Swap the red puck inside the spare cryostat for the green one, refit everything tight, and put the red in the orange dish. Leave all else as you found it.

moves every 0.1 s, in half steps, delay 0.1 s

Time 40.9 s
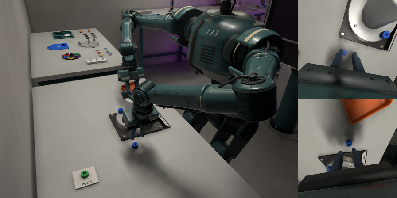C531 R487637484513596475588500547029e478570572 L493636416487596525589500546029e559565360

R470416438500508500500e477460448 L525410552500508500500e495454508
R468420433500506500500e477458440 L527420558500508500500e489454513
R468436429500508500500 L532440567502508500500
R468456429500508500500 L537466575502510498500
R470496438498508500500 L534506569500510498500
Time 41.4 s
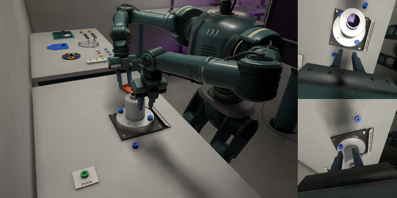C531 R478618466511596474592500540029e472561558 L501616432488596526592500539029e559554361

R476538452498508500500 L527538558500508500500
R483568469500508500500 L519562538502506500500
R490574483500506500500 L510572521502506500500
R495560490500504500500 L507560509e485522507
R498538496 L502536504500502500500e492510503
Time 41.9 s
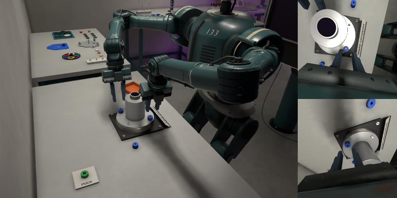C531 R473631456510596474594499534029e469567545 L507630443491596527594500533029e550558366

R500516500 L502514502
hold
R500502500498502500500 L500502500
hold
R500500500500500500500
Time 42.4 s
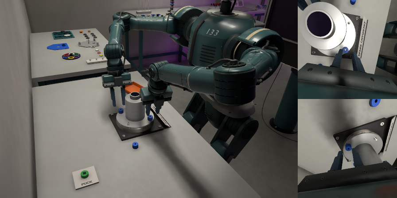C531 R473634456510596473594500533029e469568545 L507632443491596527595500532029e549559366

hold
hold
hold
R502506500 L496506500
R504516500 L494516503
R506526499 L492524503
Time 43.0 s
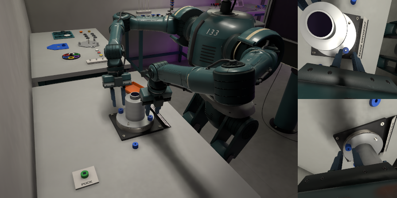C531 R474634456510596473594500533029e469568545 L506633443491596527595500532029e549560366

R506528497 L492528503
R506520497 L496522502
R502514500 L498514502
hold
R500502500 L500502500
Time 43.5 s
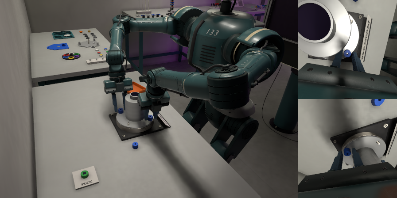C531 R475640456510596473594500533029e469571544 L505638444491596527595500532029e547563367

R500500500500500500471 L500500498500500500471
hold
hold
hold
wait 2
R500500500500488500500 L500500500500488500500
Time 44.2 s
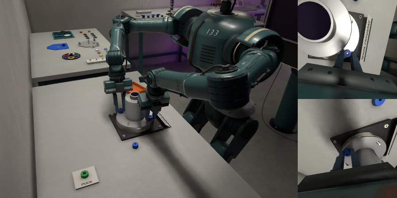C531 R475640456510596473594500533020e469571544 L505638444491596527595500532020e547563367

R500500500500470500500e499498490 L500500500500470500500
R502500500500440502500 L500500502500440500500e505520493
R502500500500414502500e499502488 L502500502500414500500e506558495
R502500500500400502500 L500500500500402500500e498562502
R502500500500396502500 L500500500500398498500
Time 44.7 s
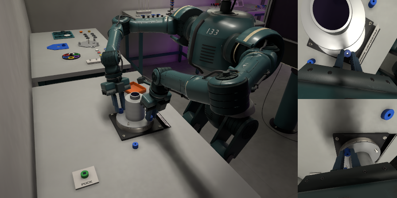C531 R475640456521596480567500574020e469572539 L505638444478596519568500574020e548571367

R502500500500394502500 L500500500500394498500
R502500500500392500500 L500500500500392500500
R502500500500390500500 L500500500500390500500e456522542
R502500500500394502506 L500500500500394500506
R502500500500422502500 L500500500500422500500
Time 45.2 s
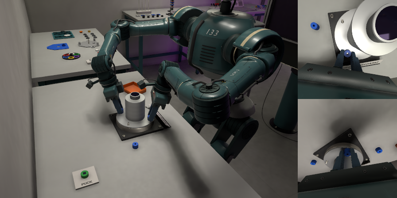C531 R475640456529596504484500599020e469573527 L505638444472596496485500599020e540577374

R502500502500468500510 L500500500500468500510
R502500502500528500508 L500500500500528500508
R500500500500582500500 L500500500500582500500
R500500500500608498500e495498555 L500500500500608500500e542472454
R500500500500614498500 L502500500502614500500
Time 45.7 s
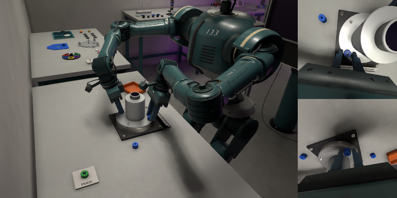C531 R475640456528596503488500599028e469573529 L505638444471596497489500599028e541576372

R498498500500612500500 L502500500502612500500
R500500500500606500500 L500500500500608500500e530466473
R500500500500604500500 L498500500500604500500
R498500500500604498500 L498500500500602500500e507476493
R498498500500590498496 L500500500502590502496
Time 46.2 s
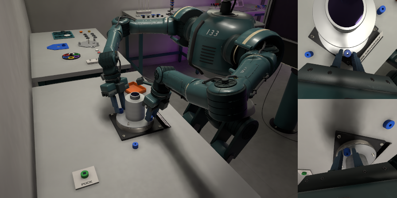C531 R475640456520596480571500570028e469572541 L505638444480596520572500569028e548570366

R500500500500552500500 L500500500500554502500
R502502500500508500475 L502500500500510500475
R500500500500456500500 L502500502500456500500
R500500500500416500500 L500500500500416500500e502516500
R500500500500400500500 L500500500500400500500
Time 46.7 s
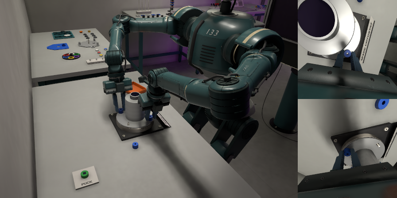C531 R475640456515596476584500555021e469572542 L505638444484596524584500554021e549570366

R502500500500396500500 L500500500500394498500
R502500500500392502500 L500500500500392498500
R502500500500388502500e501498440 L500500500500388500500e459520536
R502500500500384500500 L500500500500386500500
R502500500500384500505 L500500500500384500505
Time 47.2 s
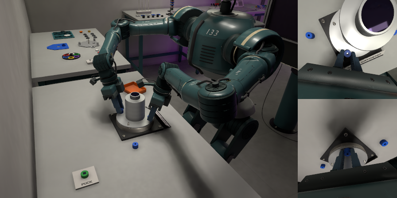C531 R475640456528596497510500599021e469573531 L505638444472596503511500599020e542575371

R502500500500418500500 L500500500500418500500e467514535
R502500500500460500510 L500500500500460500510
R502500500500522500507 L500500500500522500507
R500500500500578502500 L500500500500578500500
R498500502500608500500e493496559 L500500500502608500500
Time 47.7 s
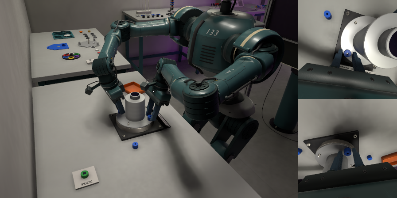C531 R475640456527596512460500592031e470573523 L505638444474596489461500592030e536577377

R498500500498616500500 L502500500502616500500
R500500500498610500500 L502500500500612500500
R500500500500606498500 L500500500500606500500e528462475
R498500500500604498500 L498498500502602500500
R498500500500602500500 L498498500502600502500
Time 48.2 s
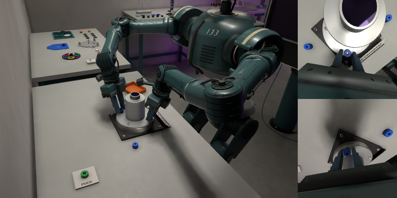C531 R475640456524596484556500583028e469572538 L505638444477596516557500582028e547570367

R500500500500592498497 L500500500500594502497
R500500500500558498500 L500500500500558500500
R500500500500514500475 L500500500500514500475
R500500500500460500500 L502500500500462500500
R502500500500418500500 L502500500498420500500e506536497
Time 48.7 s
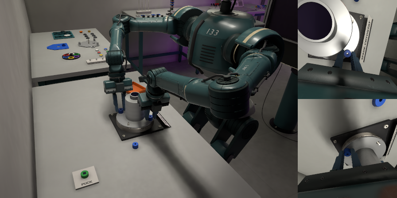C531 R475640456511596474592500539021e469571543 L505638444489596527592500538021e549569366

R502500500500400500500 L500500500498400500500
R502500500500396502500 L500500500500396500500
R502500500500392502500 L500500500500392500500
R502500500500388500500e501496440 L500500500500388500500
R502500500500386500500 L500500500500386500500
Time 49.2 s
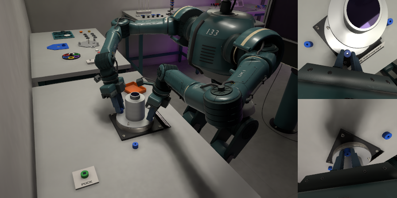C531 R475640456527596491532500595021e469573534 L505638444473596509533500594021e546576369

R502500500500384502504 L500500500500384500504e452526550
R502500500500412502500 L500500500500412500500
R502500500500456500510 L500500500500456500510
R502500502500516500507 L500500500500516500507
R500500502500574500500 L502502500500574500500
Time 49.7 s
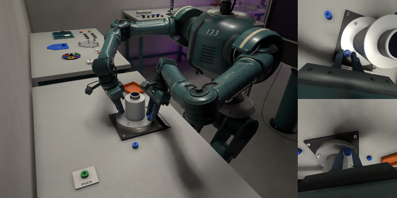C531 R475640456525596514452500588030e470572521 L505638444475596486453500588030e536582378

R500500500500606500500 L500502500500606500500
R500500500500616498500 L500500500502616500500e548466452
R500500500500614498500 L500498500502614500500
R498500500500610500500 L500498500500610500500e532464471
R498500500500606500500 L500500500500606500500
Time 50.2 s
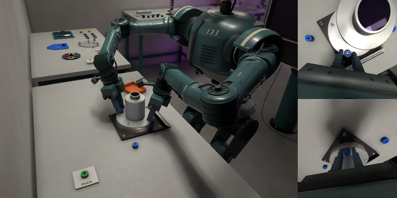C531 R475640456527596489537500593028e469573535 L505638444474596511538500592028e546575368

R500500500500602500500 L500500500502604500500
R500500500500592498497 L500500500502592500497
R500498500498558498500e501488514 L500500500500558502500
R500500500500514500475 L500500500500514502474e500494500
R500500500500460500500 L500500500500462500500
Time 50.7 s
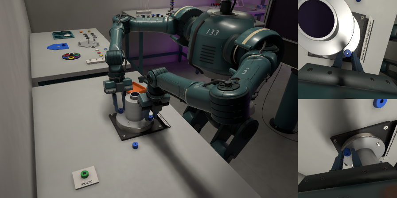C531 R475640456510596473593500536025e469570544 L505638444490596527594500535025e549572366

R502500500500418500500 L500500500498420500500e500514500
R502500500500400500500 L500500500498400500500
R502500500500396500500 L500500500500396500500
R502500500500392502500 L500500500500392500500
R502500500500388502500 L500500500500388500500e461518532
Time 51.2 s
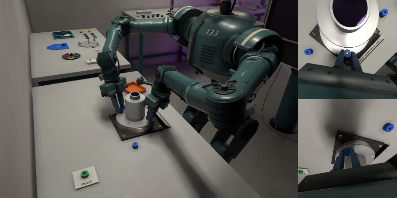C531 R475640456526596488542500591020e469572534 L505638444474596512543500590020e546576369

R502500500500384502500 L500500500500384500500
R502500500500384500506 L500500500500384500506
R502500500500412500500 L500500500500412500500
R502500500500456500500 L500500500500456500500
hold
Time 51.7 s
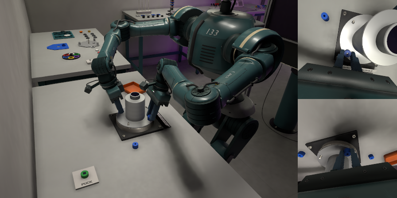C531 R475640456525596513453500589020e470573522 L505638444475596487455500589020e536582378

R502500500500498500500 L500500500500498500500
hold
hold
R502500500500548500510e496496522 L500500500502548500510e518480476
R500500500500596500508 L502500500502596500508
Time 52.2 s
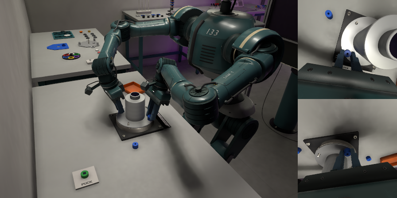C531 R475640456525596513454500589021e470573522 L505638444474596487456500590020e536582378

R498500502500614500500 L502500500500614500500
R498500500500614498500 L500498500500614500500
R500500500500612498500 L500498500500612500500e539470464
R500500500500608500500 L500500500502606500500e526462478
R498500500500604500500 L500500500502602500500
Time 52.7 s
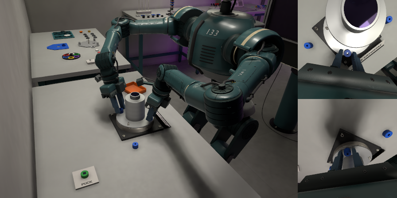C531 R475640456524596485554500584028e469572536 L505638444477596515555500584028e547574368

R498500500500602498500 L500500500500602502500
R500500500500580498496e502484522 L500500500500582502496e504498496
R500500500500542500500 L500500500500542500500
R500498500500492500474 L500500500500492500472
R500500500500440500500 L500500500500442500500
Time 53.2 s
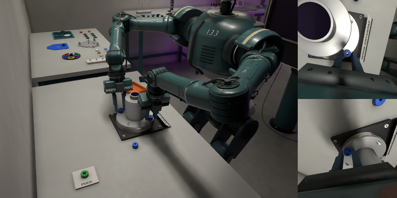C531 R475640456510596473594500535021e469569544 L505638444490596527594500534022e549571366

R500500500500408500500 L502500500500410500500
R500500500500398500500 L502500500500398500500
R500500500500394502500 L502500500500394498500
R500500500500390502500 L500500500500390498500
R500500500500386502500e502498438 L500500500500386498500
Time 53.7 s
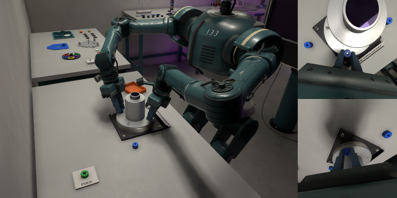C531 R475640456527596490534500594021e469572536 L505638444473596510536500593021e547574367

R500500500500384500500 L500500500500384500500
R500500500500392500505 L500500500500390500505
R500500500498430500500 L500500500500430500500
R500500500498478500510 L500500500500478500510
R500500500500540500507 L500500500500540500507
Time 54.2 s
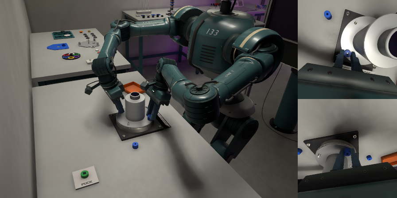C531 R475640456526596514453500588025e470572522 L505638444475596487454500589025e536580378

R500500500500590500500 L500500500500590500500
R500500500500612500500e493496561 L502500500500612500500e546468450
R500500500498616500500 L502500500502616500500
R500500500500614500500 L500500500502614500500
R500500500500608498500 L498500500500608502500e528464475
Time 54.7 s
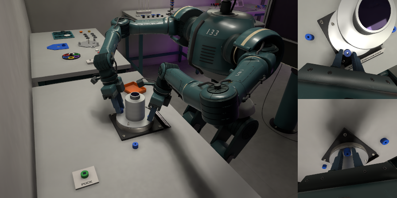C531 R475640456526596490535500594028e469572533 L505638444474596510536500593028e545575369

R498500500500604498500 L500500500500604502500
R498500500500602498500 L500498500500602500500
R500500500500582498497 L500500500500582500497
R500500500500544500500 L498500500500544500500
R500500500500492500475 L500500500500492500475
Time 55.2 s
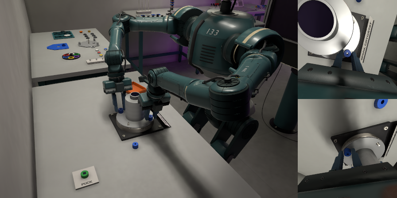C531 R475640456511596473593500536025e469569544 L505638444490596527594500535025e549570366

R500500500500440500500 L502500500500442500500
R500500500500408500500 L502500500500410500500e500518502
R500500500500398502500 L502500500500398500500
R500500500500394502500 L502500500500394500500
R500500500500390502500 L502500500500390498500e464518529
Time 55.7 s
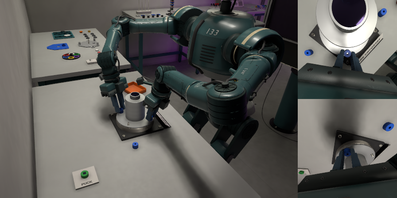C531 R475640456525596485552500585021e469571539 L505638444476596516554500584021e548573366

R500500500500386502500 L500500500500384498500
R502500500500386500500e504496437 L500500500500384500500
R502500500500392500504 L500500500498392500505
R502500500500430500500 L500500500500430500500
R500500500500478500510 L500500500500478500510e491496509
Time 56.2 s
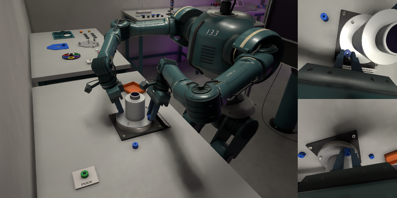C531 R475640456526596513457500590021e469572523 L505638444474596488458500591021e537579377

R500500500500540500507 L500500500500540500507
R500500500498590500500 L500500500500590500500
R500500500498612500500 L500500500502612500500
R500500500500614498500e496492563 L502500500502616500500
R500500500500612498500 L500498500502612502500e539472468
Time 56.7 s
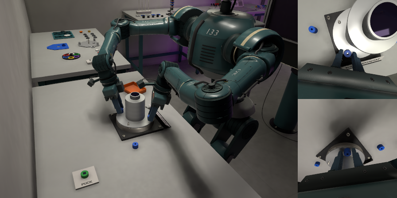C531 R475640456528596496515500599028e469572530 L505638444472596505516500599028e542576371

R500498500500608500500e501490554 L500498500500608502500e526462480
R500498500500606500500 L500498500500606500500
R500502500500602498500 L500502500500602500500
R498500500500580498497 L498500500502580500497
R500500500498542500500 L500500500500542500500
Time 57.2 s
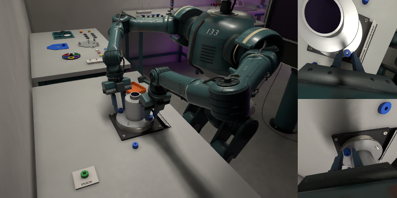C531 R475640456513596475590500544028e469570542 L505638444488596526590500543028e549569366

R500500500500492500472 L500500500500494500474
R500500500502442500500 L500500500500442500500
R500500500500410500500 L502500500500408500500
R500500500500398500500 L502500500500398500500
R500500500500394500500e498502450 L502500500498396500500
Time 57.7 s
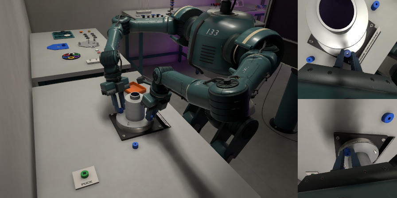C531 R475640456521596481568500573020e469571541 L505638444479596520569500573020e549570366

R500500500500390502500 L500500500500390498500
R500500500500388502500 L500500500500388498500
R502500500500384500500 L500500500500384500500
R502500500500392500505 L500500500500390500506
R502500500500430500500 L500500500500430500500e473512531
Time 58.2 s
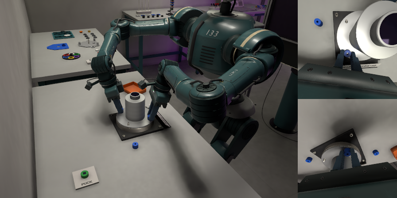C531 R475639456527596511463500593020e469572523 L505638444473596490464500593020e537578376

R502500500498470500500 L500500500500470500500
hold
hold
R502500500500500500500
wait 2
R500500500500548500510 L500500500500548500510
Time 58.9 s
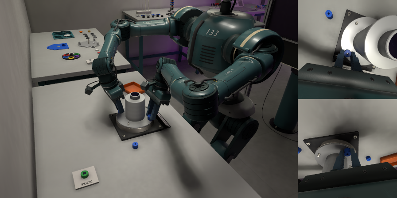C531 R475639456525596514451500587020e470572521 L505638444475596486452500588020e535579378

R500500500500596500508 L500500500500596500508
R500500500500614498500e493496561 L502500500500614500500e546472454
R498500500500616498500 L502500500500614500500
R498500500500612500500 L500500500502612500500e539468466
R500500500500608500500 L500500500502608500500
